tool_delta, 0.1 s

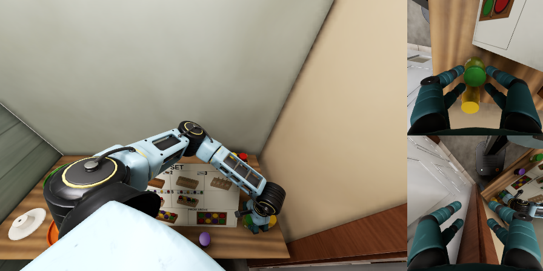R 310 210 -68, 0 100 0, -77 0 64, 45, tips 19 -31 131, 19 30 131, -19 30 131, -19 -30 131. L 196 631 152, 0 100 0, -18 0 98, 35, tips 18 25 131, 19 -26 131, -19 -26 131, -19 26 131. Base. Head 40 45. Camera 706, 0 71 71, 100 0 0

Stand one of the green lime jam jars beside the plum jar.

R500500500500500500499t500500500i500500500m500500500r500500500 L500500510500500500490t500495500i500505500m500505500r500494500 B500500500
